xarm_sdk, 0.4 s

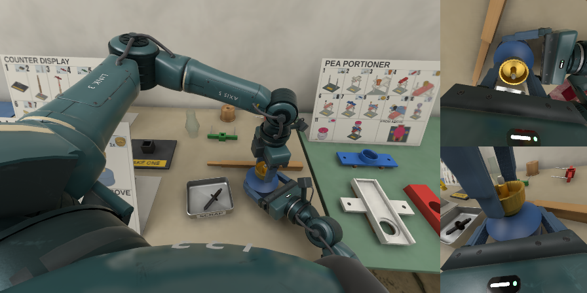R 438 112 34, 42 88 -23, 90 -43 0, 96. L 435 109 90, 0 0 -100, -72 -69 0, 54. Base. Head 32 46. Camera 97 43 513, 59 37 -72, 53 -84 0
right.set_servo_cartesian([438.3, 112.1, 34.2, 179.4, -76.5, 65.2])
right.set_gripper_position(741)
left.set_servo_cartesian([435.0, 109.0, 90.0, 179.9, 0.1, -46.0])
left.set_gripper_position(413)
base.move(0.0, 0.0, 0.0)
head.move(32.3, 45.7)

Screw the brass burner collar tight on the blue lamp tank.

right.set_servo_cartesian([437.9, 112.9, 34.2, 177.6, -76.2, 67.9])
right.set_gripper_position(849)
left.set_servo_cartesian([435.0, 109.1, 90.0, 179.9, 0.1, -48.7])
left.set_gripper_position(560)
base.move(0.0, -0.2, 0.0)
head.move(32.2, 45.6)
